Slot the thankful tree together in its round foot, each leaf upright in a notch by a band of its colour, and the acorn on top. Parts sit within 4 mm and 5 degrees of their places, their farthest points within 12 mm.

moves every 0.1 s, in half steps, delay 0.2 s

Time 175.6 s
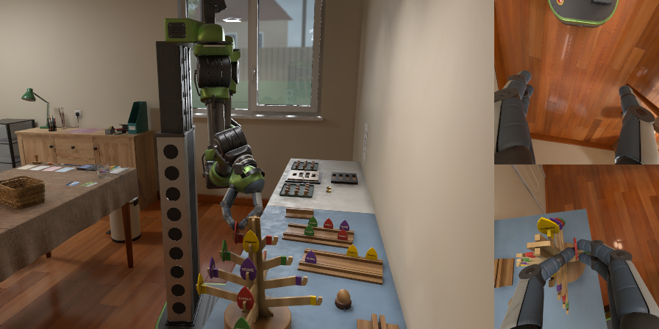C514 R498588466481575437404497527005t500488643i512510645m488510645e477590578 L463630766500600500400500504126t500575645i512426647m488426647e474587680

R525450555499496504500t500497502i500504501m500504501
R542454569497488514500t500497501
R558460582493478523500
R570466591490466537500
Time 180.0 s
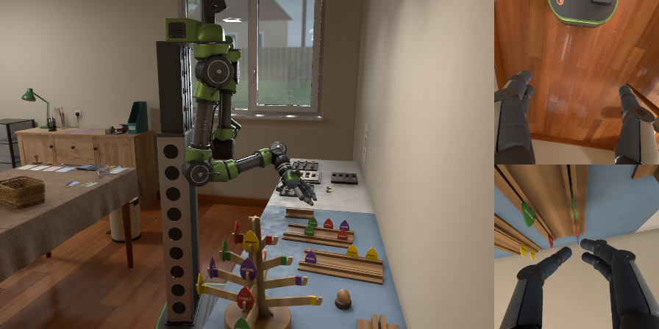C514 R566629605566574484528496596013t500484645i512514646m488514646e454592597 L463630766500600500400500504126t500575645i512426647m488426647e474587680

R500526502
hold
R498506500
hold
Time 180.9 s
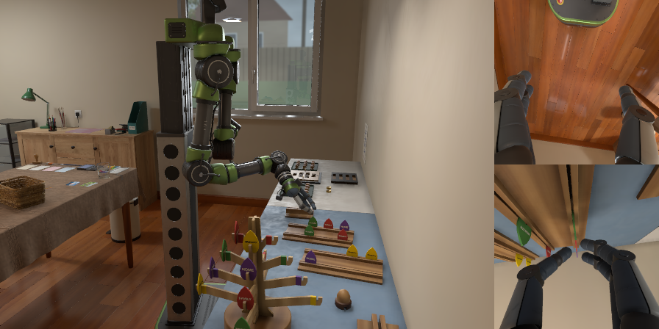C514 R566634605565574485527496596013t500484645i512514646m488514646e454592597 L463630766500600500400500504126t500575645i512426647m488426647e474587680

R500500500
R500500498
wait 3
R500508502
R500520502
R500538502
R500552500t500504500i500497500m500496500
R500552500502500498500i500496500m500495500
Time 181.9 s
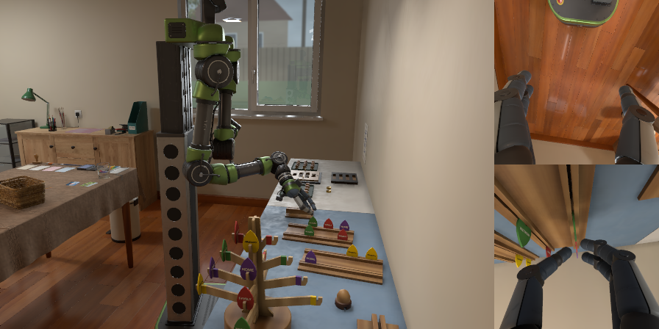C514 R566637605565574485527496596013t500484645i512514646m488514646e455592597 L463630766500600500400500504126t500575645i512426647m488426647e474587680

R500544500t500504500i500496500
R498528500t500504500i500496500m500495500
R498514500500500500500t500504500i500496500m500495500
Rt500504500i500496500m500495500
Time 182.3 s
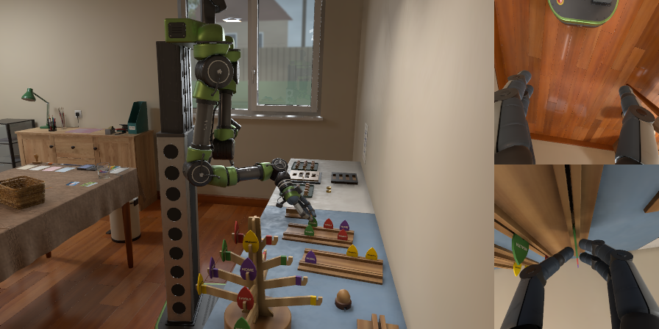C514 R566644605566574485527495596004t500488645i512510646m488510647e455592598 L463630766500600500400500504126t500575645i512426647m488426647e474587680

R500498500t500502500i500495500m500496500
R500490500i500499500m500499500
R500480500t500513494i500491496m500490495
R498466498t500525485i500482490m500480489
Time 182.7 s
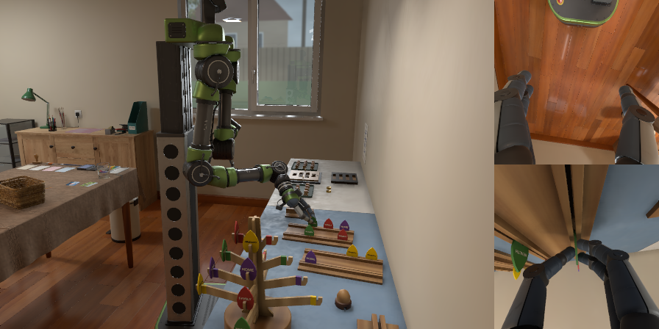C514 R566644605566574485527495596000t500490646i512508647m488507647e455592598 L463630766500600500400500504126t500575645i512426647m488426647e474587680

R498458491t500532477i500475485m500474484
R498448473t500530478
R499444449t500530479i500475485m500474484
R502440418t500529480
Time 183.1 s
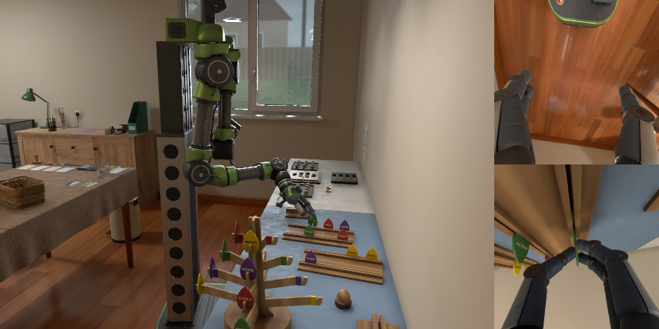C514 R566639604566574485527495596000t500493644i512507646m488506646e454592598 L463630766500600500400500504126t500575645i512426647m488426647e474587680

R503440392498498500500t500529481
R502444371
R499450358498496500500
R492456351498496500500
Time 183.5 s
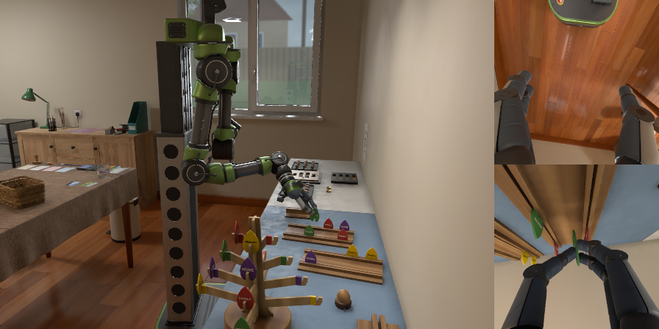C514 R567630590566574486526495596000t500493644i512507646m488506646e450591601 L463630766500600500400500504126t500575645i512426647m488426647e474587680

R482462349498496498500
R472468348497496497500
R462472350
R449474353496496499500
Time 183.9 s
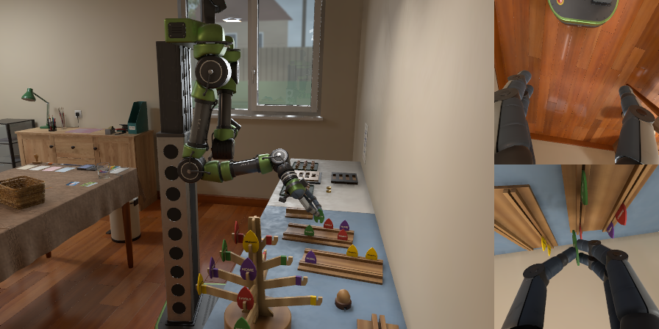C514 R566624570566574488524495597000t500493644i512507646m488506646e449591610 L463630766500600500400500504126t500575645i512426647m488426647e474587680

R439476358
R428478361496496499500
R421480366496496499500
R412480370496496499500
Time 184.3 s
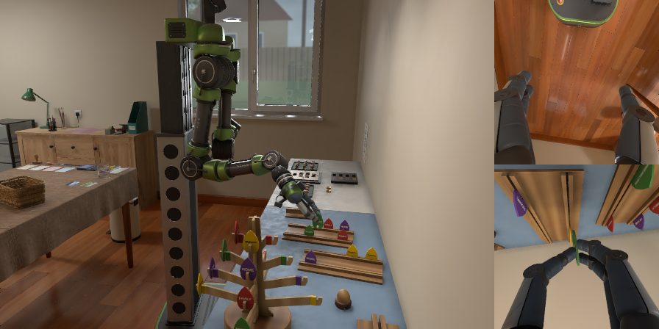C514 R559620547566574489521496598000t500493644i512507646m488506646e454592617 L463630766500600500400500504126t500575645i512426647m488426647e474587680

R405482374498496500500
R398482379498496500500
R393484384498496500500
R387486389498496500500
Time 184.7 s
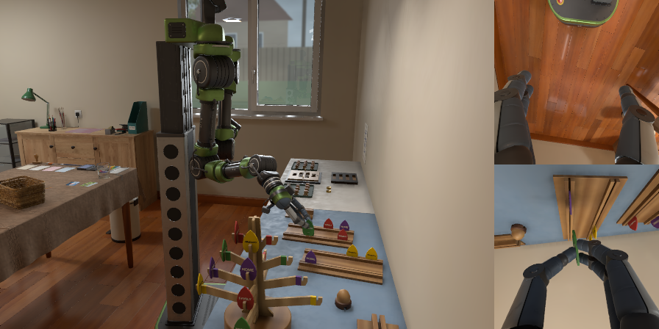C514 R544617525567573490518496598000t500493644i512507646m488506646e463593618 L463630766500600500400500504126t500575645i512426647m488426647e474587680

R386488395496496499500
R390490404
R398494416498496502500t500528482i500474485m500473484
R417500432
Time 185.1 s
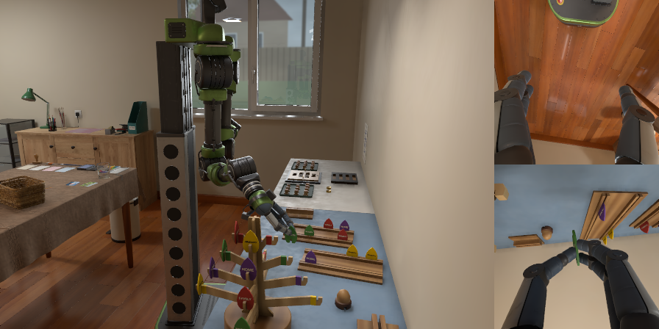C514 R527615508568573491516497599000t500493644i512507646m488506646e470594612 L463630766500600500400500504126t500575645i512426647m488426647e474587680

R436508449
R461516465
R479524477
R491522486
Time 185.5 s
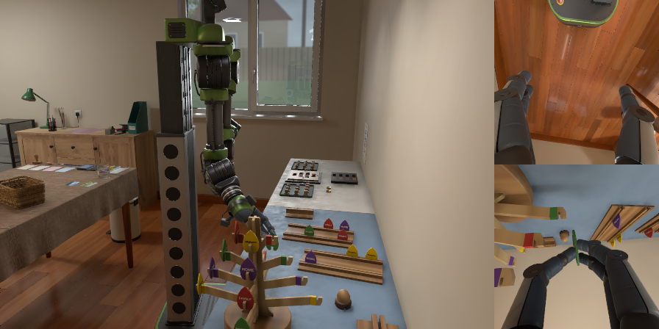C514 R517616499568573492515497599000t500493644i512507646m488506646e472594604 L463630766500600500400500504126t500575645i512426647m488426647e474587680

R495518493
hold
hold
R500502502
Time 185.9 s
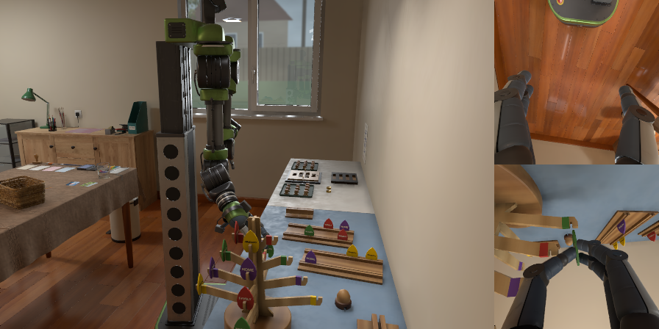C514 R515619497568573492515497599000t500493644i512507646m488506646e472594603 L463630766500600500400500504126t500575645i512426647m488426647e474587680

hold
R500500502
hold
hold
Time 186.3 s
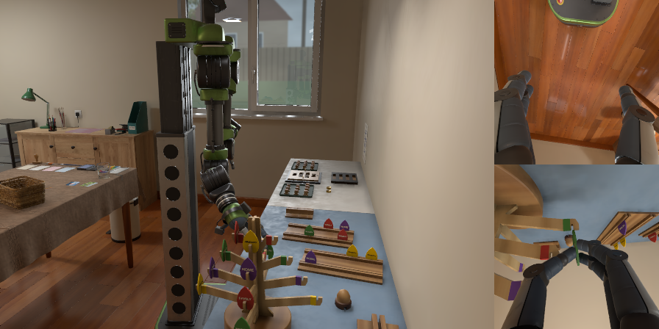C514 R515620497568573492515498599000t500493644i512507646m488506646e472594603 L463630766500600500400500504126t500575645i512426647m488426647e474587680

R502502500
R502506500
R504510501
R502512502
R502516502
R501520504498500500500
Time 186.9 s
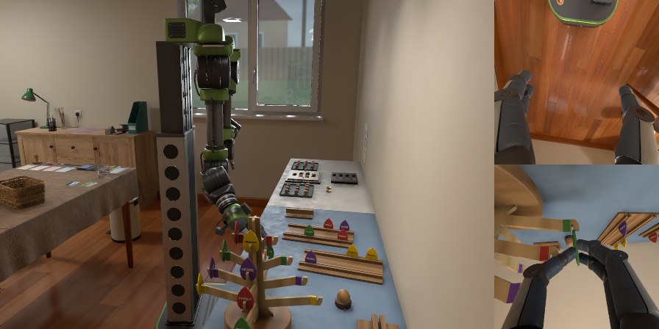C514 R516621497568573492515498599000t500493644i512507646m488506646e472594603 L463630766500600500400500504126t500575645i512426647m488426647e474587680

R501524506496500499500
R501524506
R499524504500500500500t500527483i500474484m500473483
R500522502
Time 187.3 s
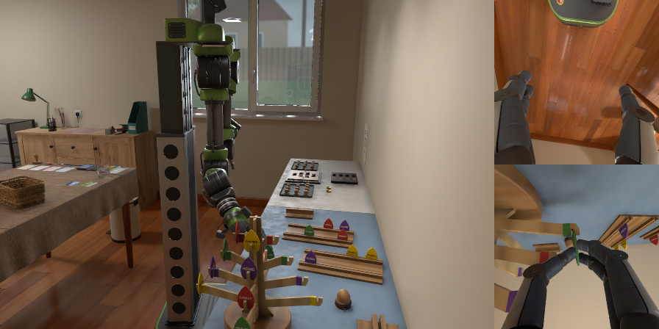C514 R516624497568573491515499599000t500493644i512507646m488506646e472594605 L463630766500600500400500504126t500575645i512426647m488426647e474587680

R498516498504500501500
hold
R497506493502500500500
R497506493
